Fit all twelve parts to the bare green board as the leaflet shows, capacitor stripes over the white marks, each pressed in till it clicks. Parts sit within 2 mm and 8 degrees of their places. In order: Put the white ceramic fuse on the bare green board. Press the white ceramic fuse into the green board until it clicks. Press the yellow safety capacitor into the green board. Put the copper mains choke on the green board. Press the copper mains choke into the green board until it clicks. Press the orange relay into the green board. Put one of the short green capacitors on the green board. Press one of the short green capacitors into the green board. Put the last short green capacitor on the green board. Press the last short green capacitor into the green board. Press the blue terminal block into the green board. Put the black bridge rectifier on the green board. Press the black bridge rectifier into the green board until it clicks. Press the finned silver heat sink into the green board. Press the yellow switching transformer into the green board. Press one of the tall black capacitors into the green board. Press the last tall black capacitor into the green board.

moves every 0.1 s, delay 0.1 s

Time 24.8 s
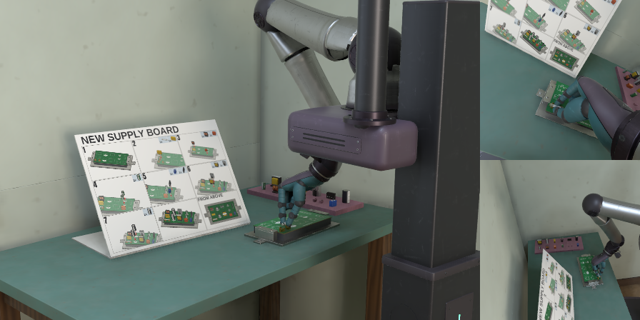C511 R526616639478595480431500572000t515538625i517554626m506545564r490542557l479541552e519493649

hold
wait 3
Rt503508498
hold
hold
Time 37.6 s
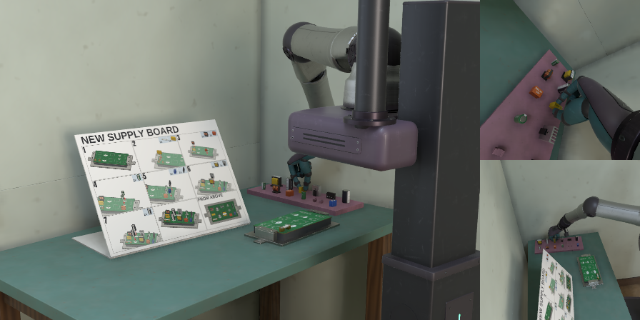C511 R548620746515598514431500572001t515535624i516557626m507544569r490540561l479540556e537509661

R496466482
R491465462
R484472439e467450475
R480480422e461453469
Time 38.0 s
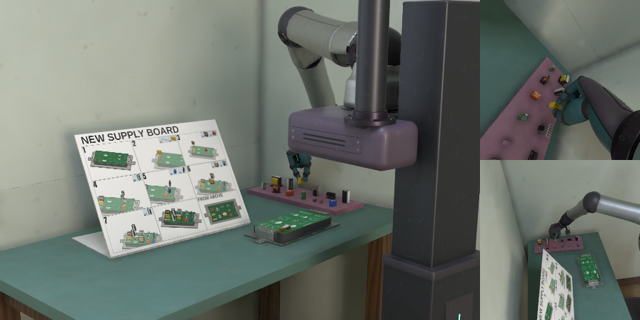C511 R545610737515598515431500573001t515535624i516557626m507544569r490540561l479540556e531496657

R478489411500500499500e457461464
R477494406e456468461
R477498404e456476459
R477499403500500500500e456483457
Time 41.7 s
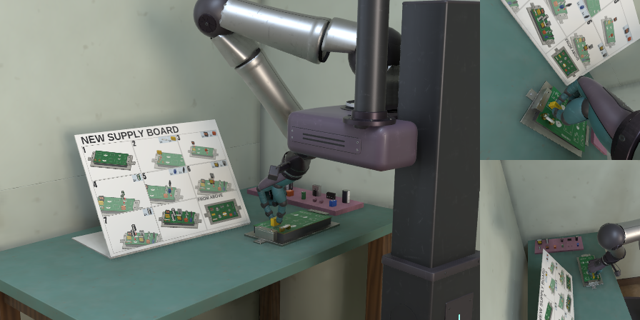C511 R520615644514597518425498566001t516535624i516557626m507544568r490541561l478540555e486494609

R502500500
R502500500
hold
hold
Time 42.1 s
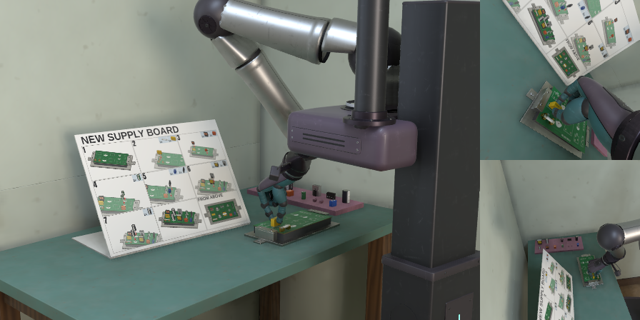C511 R520616644513597518425498566001t516535625i516557626m507544568r490541561l478540555e486495609

R501500501
R501501501
R501502502
R501502502
R501502502
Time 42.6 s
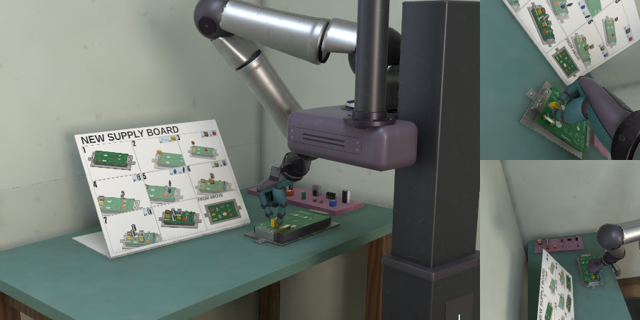C511 R520616645513597518425498566001t516535625i516557626m507544568r490541561l478540555e486495610

R502502502
R502502501t499505498i501494498
R502502500
hold
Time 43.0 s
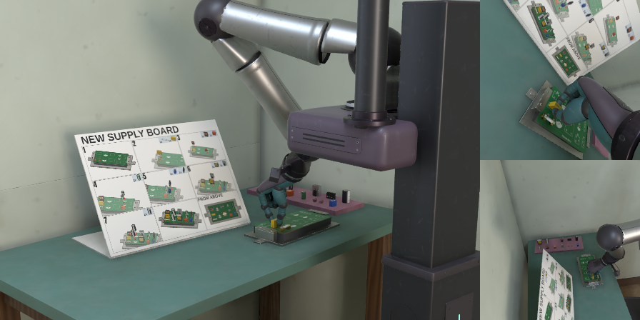C511 R520617645513597518425498566001t516534624i516556626m507544568r490541561l478540555e486496610

hold
hold
R501501500t500509498i501491497m500500501
R501502500t502521492i504479491
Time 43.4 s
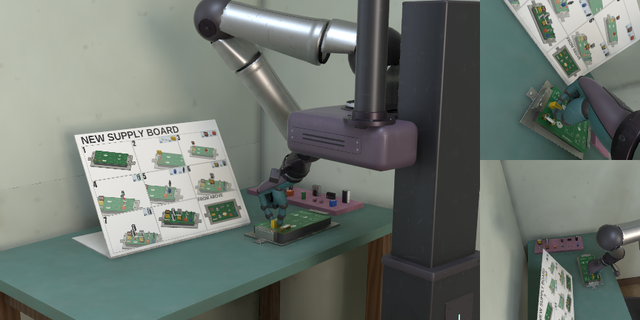C511 R520617645513597518425498566000t516535624i516556626m507544568r490541561l478540555e486496610

R501505500t504534484i507467482m500500499r499500499l500501499
R501508500t505540478i509462476m500500497r499501498l501501498
R501510500r500501497
R501512500m500500497l500501498
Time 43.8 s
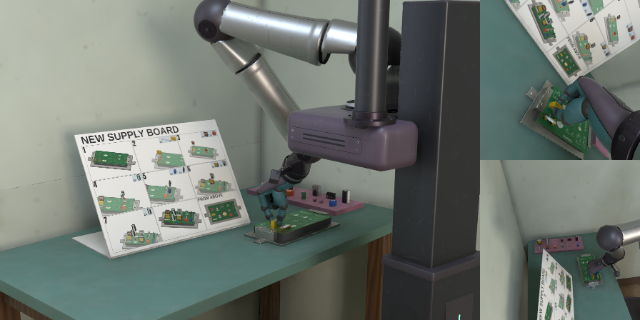C511 R520618645513597518425498566000t515537624i516555625m507544566r490542559l479541553e486497610

Rt505538479i508461475m500500497r500501498l500501498
R501508501
R501503501
R501498501
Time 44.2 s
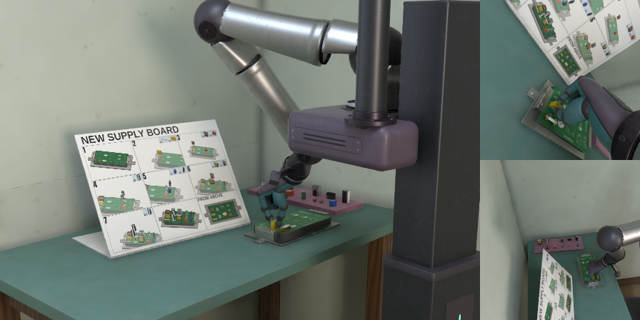C511 R520618645513597519425498566000t515537623i516556626m507544563r490543557l478542551e486497610

R501496501
R501495500
hold
hold
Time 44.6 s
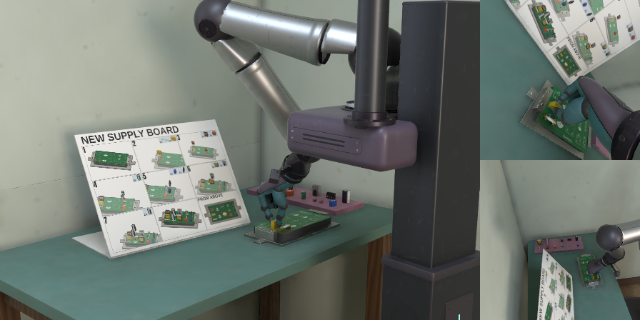C511 R520618645513597518425498566000t516536624i517555626m507544563r490543557l478542551e486496610

hold
R501497500t503530486i506469484m500501499r500500499
Rt501511497i502489496m500501500
R501498500t500499500i500501500m500499500r500500501
R502496501m500499501r500500501
R502487504t500499499i500502499e502487497
R502476511t500497499i500504499
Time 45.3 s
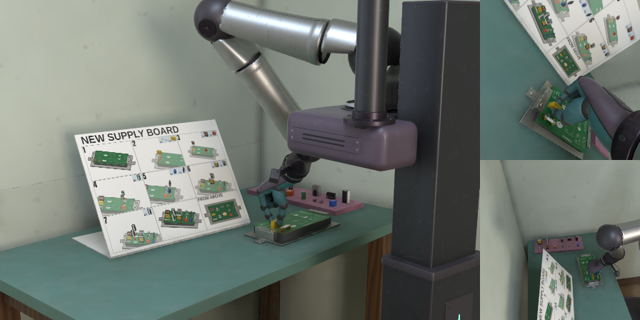C511 R520617645513597518425498566002t516534624i517557626m507544563r490542557l478542551e486496610

R503471530499501501500t499487500i499515500m500501503r500500502l500499503
R505472552497501502500t499488500i499513500m500500504r500500504
R506478574496502503500t499492500i499509500m500499507r500499504l501497504
R508483587495502503500t499498500m499499507r500500504l501498503e543473553
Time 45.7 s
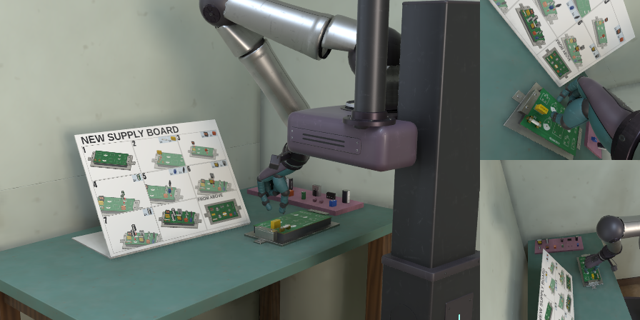C511 R521609655512598517425498566020t515522624i516570625m507544567r490542560l478541554e494484618

R510488594495502504500r500500502l501499503e545483555
R511492597495502504500m500500503r500500502l500500502e547493555
R511495598494503505500r500500502l500500502e548501554
R511497598494503505500t500501500l500500502e548508551
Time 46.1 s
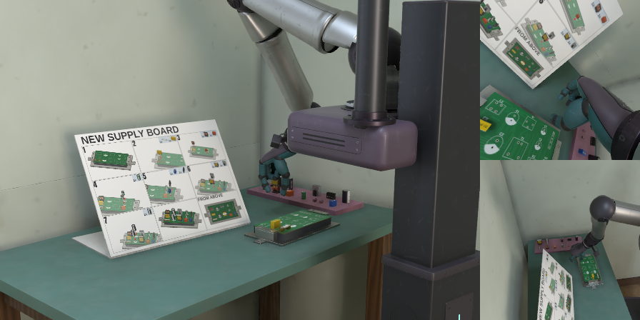C511 R523606684508599510427499568021t515522624i516572625m506543573r490542563l479539558e508480635

R511498598494503505500r500499501e547517548
R511499597494503505500r500499501e543528545
R510500595494503505500
R508502590495503505500r500499501
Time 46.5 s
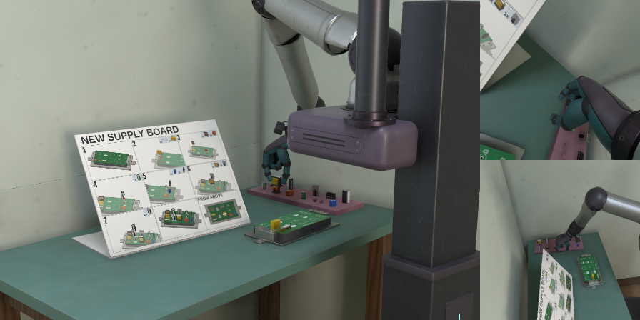C511 R526606715502600503429500570020t515522624i516572625m507543574r490541565l479539559e523487649

R507505580496502505500
R506508568497502504500
R504511550498501503500
R502513533498501502500
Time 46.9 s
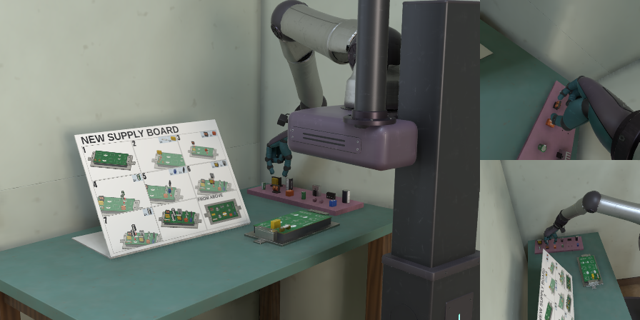C511 R529607741498600497431500572020t515522624i516572625m507543574r490540566l479539559e533503659

R500512517
R499509507
hold
hold
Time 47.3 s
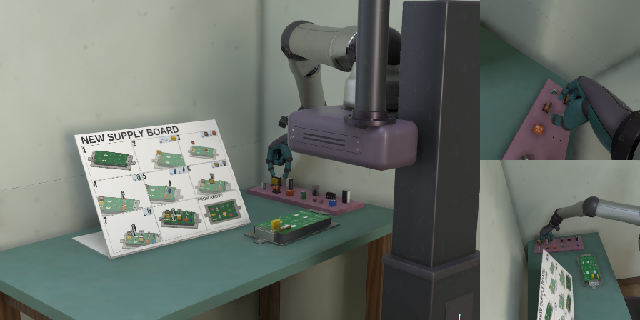C511 R529611747497600496431501573020t515522624i516572625m507543574r490540566l479539559e536510660

hold
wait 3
R500500498
R499499498
R499499498
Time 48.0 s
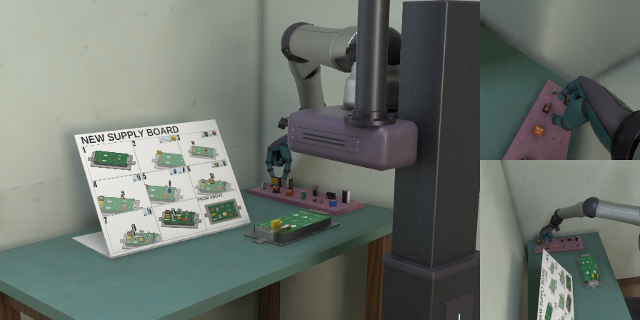C511 R529611747497600496431501573020t515522624i516572625m507543574r490540566l479539559e536510660

hold
hold
hold
R499505498
R497511497
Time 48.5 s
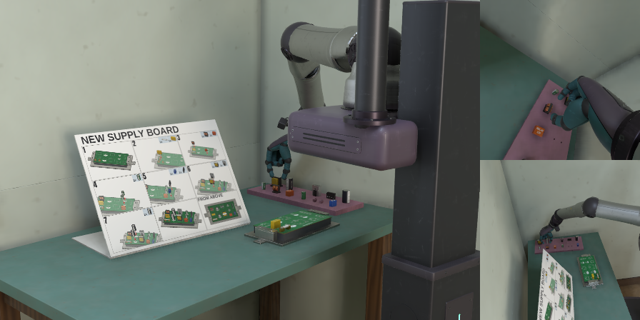C511 R529612747497600496431500573020t515522624i516572625m507543574r490540566l479539559e536510660

R496517496
R496519497
R497517498
R499514498
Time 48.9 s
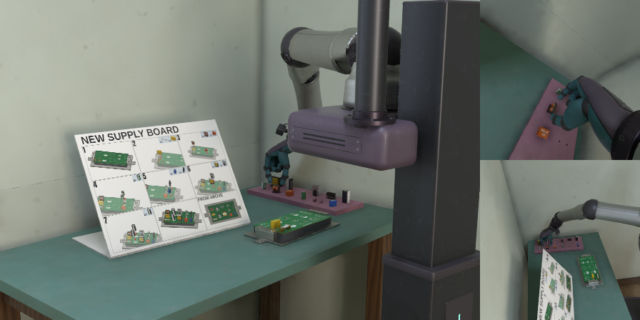C511 R527617746497600496431501573020t515522624i516572625m507543574r490540566l479539559e536514661

hold
hold
hold
Rt500504500i499496500
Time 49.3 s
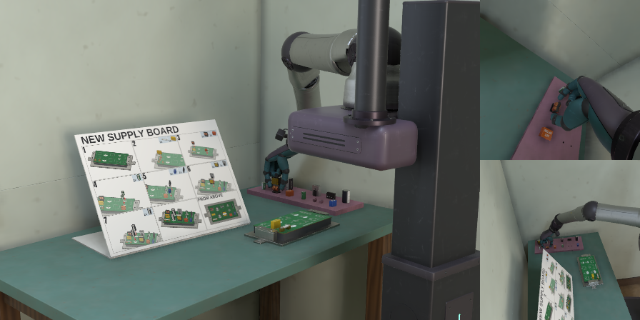C511 R527619746497600496431501573020t515522624i516572625m507543574r490540566l479539559e536516661

hold
Rt500504500i500496500
Rt500503500i500495500
Rt500503500
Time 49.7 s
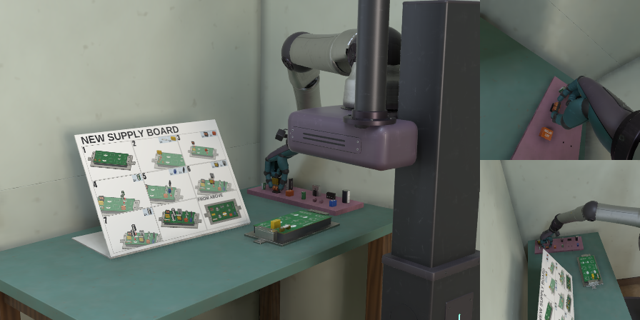C511 R527620746497600496431501573014t515527624i515568625m507543574r490540566l479539559e536516661

Rt500503500i500495500
Rt500503500i501495500
Ri500497499
Rt500503499i500496498m500500498r500500498l500501498
Rt500506499i500494499m500500497r500500497
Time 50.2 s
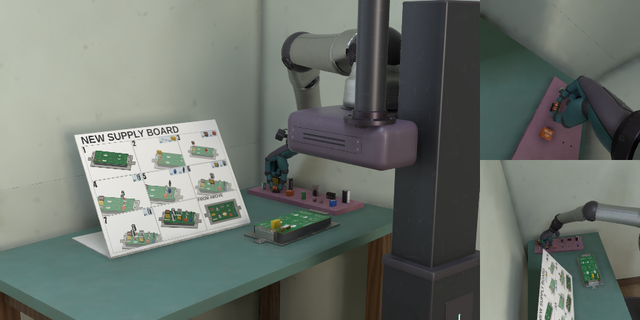C511 R527619746496600496431500573011t515528625i515564625m507543574r490540566l479539559e536516661

Ri501495499m500500497l500500497
Rm500500497r500500497l500500498
hold
hold
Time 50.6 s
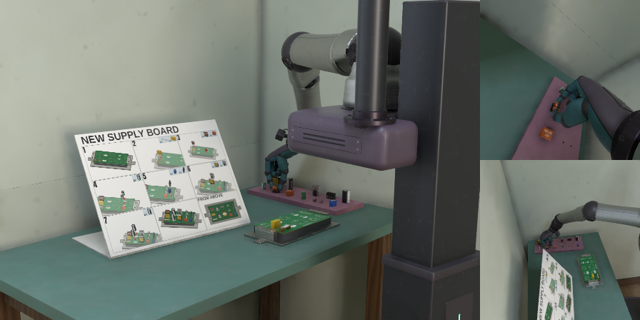C511 R527619746497600496431501573010t515528625i515564626m507543570r490540563l478539556e536516661

R500489499
R500479497
R498468485501497500500
R497465469500493500500t501505499m500501499r499501499l501501499
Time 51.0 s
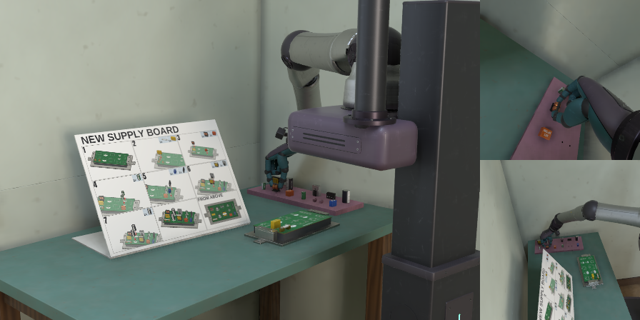C511 R527616746496600496431500573010t515529625i515564625m507543569r490540561l478540556e535511660

R494470446500485500500
R493478428499477500500
R491487415499468499500
R490493410499461499500
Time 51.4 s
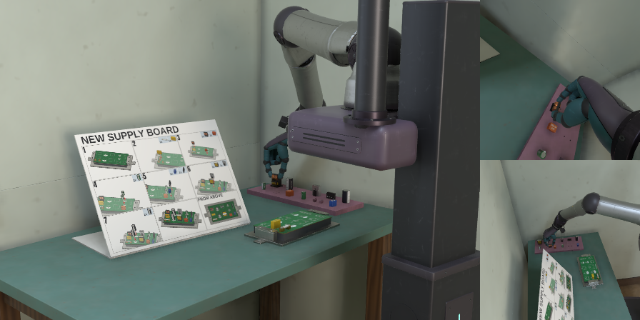C511 R525607730497600496420500560011t515528625i515564625m507544568r490541561l479541555e529495655

R489497408499454499500
R489498408498450499500
R490499407498447499500
R491499407498446499500
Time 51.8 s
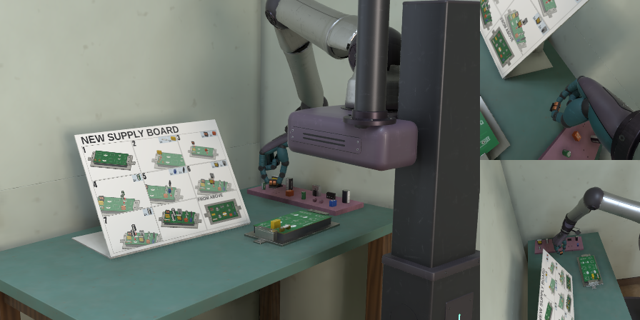C511 R522606705501600496403502523011t515528625i515564625m507544568r490541561l479541555e525488652

R491501407499447499500
R491502409499449499500
R492504414499454499500
R493506422499459499500
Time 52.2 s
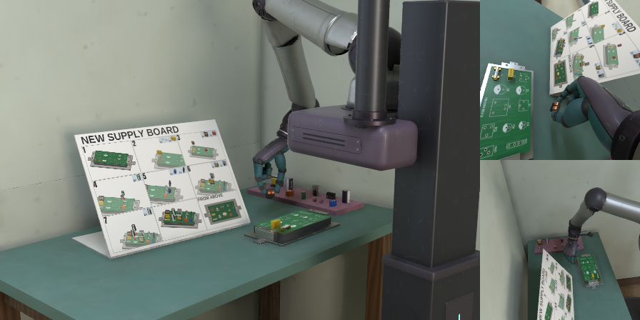C511 R518607676505600497406503467011t515528625i515564625m507544568r490541561l479541555e517484644

R495510434499467499500
R496514448499475499500
R498516466499484499500
R500517482
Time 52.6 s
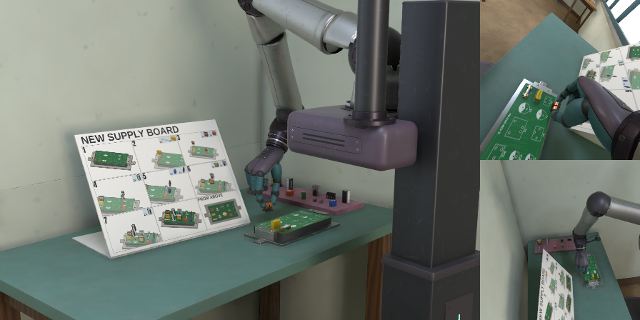C511 R515610653507600499427504431011t515528625i515564625m507544568r490541561l479541555e507483636

R500513493
hold
R500503500
hold
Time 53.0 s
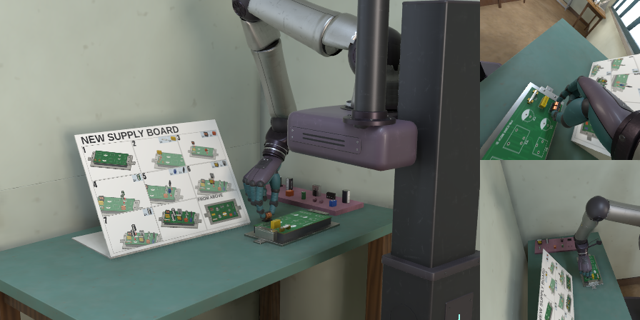C511 R515614650507600499431504428011t515528625i515564625m507544568r490541561l479541555e506485636

R501501500
hold
hold
hold
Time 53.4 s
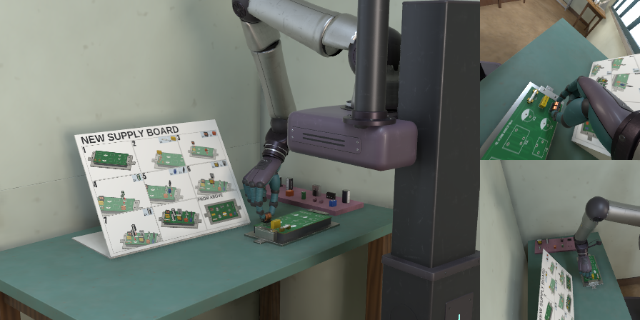C511 R515614650507600499431504428011t515528625i515564625m507544568r490541561l479541555e506486636

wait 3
R502500500
hold
hold
R501500500
R500501500
R499502500
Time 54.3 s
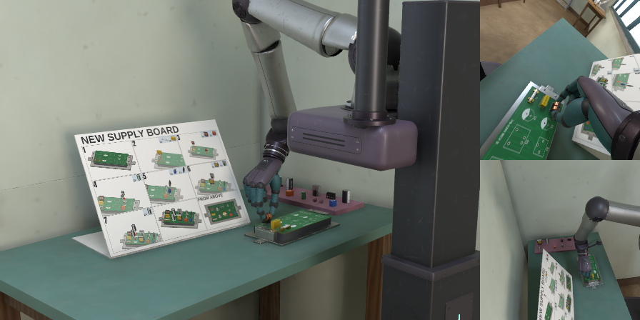C511 R515615650507600499431504428011t515528625i515564625m507544568r490541561l479541555e506486636

R499503500
R499502499
R500502499
R500502499
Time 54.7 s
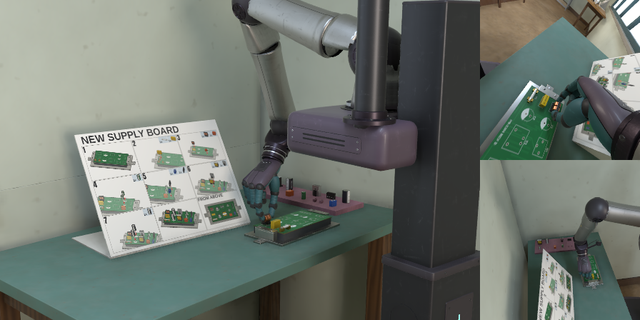C511 R515615650507600499431504428011t515528625i516564625m507544568r490541561l479541555e506487636

R501503499
hold
R501502500
hold
hold
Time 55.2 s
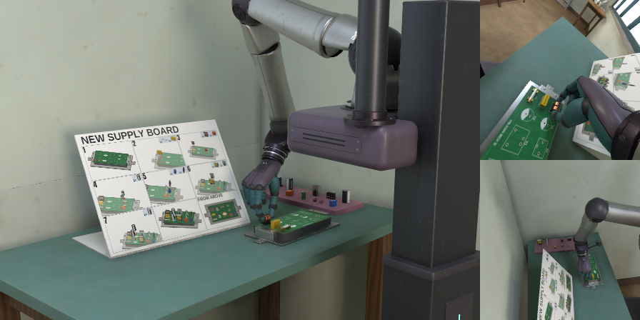C511 R515616650507600499431504428011t516528625i516563625m507544568r490541561l479541555e506487637

R501499499
R501497499
R502497500500500499500
R502497500
hold
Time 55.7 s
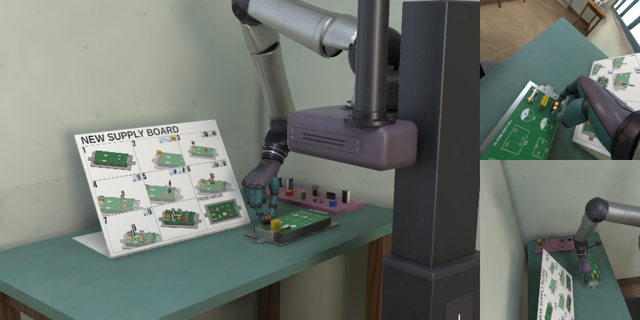C511 R515615650508600499431505428011t516528625i516563625m507544568r490541561l479541555e506487636

hold
hold
R501500499
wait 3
R500500500
hold
R499501500
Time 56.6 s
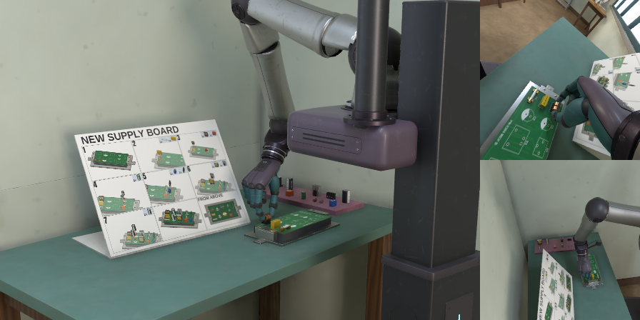C511 R515615650508600499431505428011t516528625i516563625m507544568r490541561l479541555e506487636

hold
R499502499
hold
R500502499
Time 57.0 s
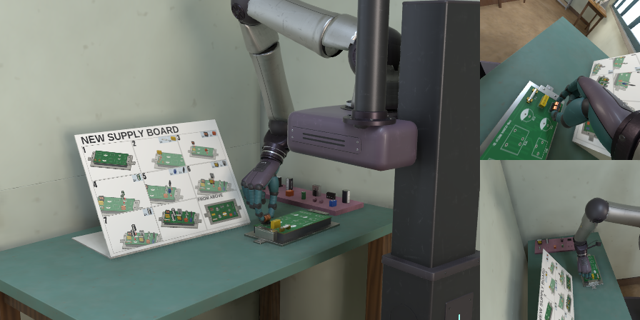C511 R514616650508600499431505428011t516528625i516563625m507544568r490541561l479541555e506487636

R499503500
R500503500
R501503500
hold
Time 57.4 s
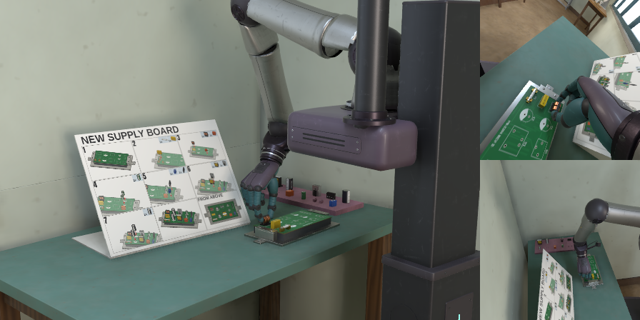C511 R514617650508600499431505428011t516528625i516563625m507544568r490541561l479541555e506488636

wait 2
Rt500503500i500498500
Rt499500500i500500501
Rt500498500i500502500
Rt500496500i500504500
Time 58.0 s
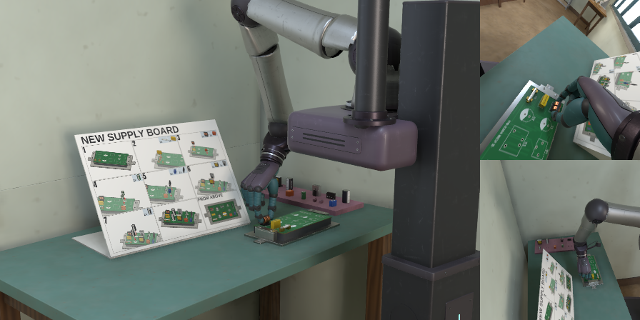C511 R514617650508600499431505428013t515527625i516564626m507544568r490541561l479541555e506488636

Rt500496499i500504499
Rt500497500i500504500m500500501r500500501l500500501
Rt500499500m500500502r500500502l500499502
Rl500498503
